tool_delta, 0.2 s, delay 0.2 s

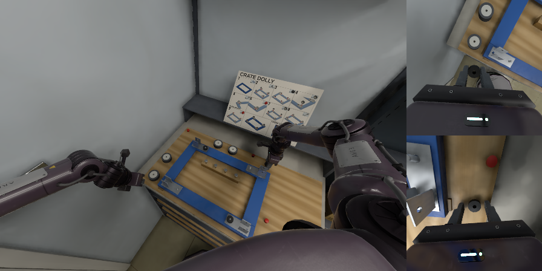R 380 765 474, 0 100 0, 32 0 95, 48. L -284 620 298, 5 94 35, 99 -1 -12, 27. Base. Camera 791, 0 74 67, 100 0 0

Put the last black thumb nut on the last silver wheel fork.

R500500500500500500452 L500500500500500500473 B500500500
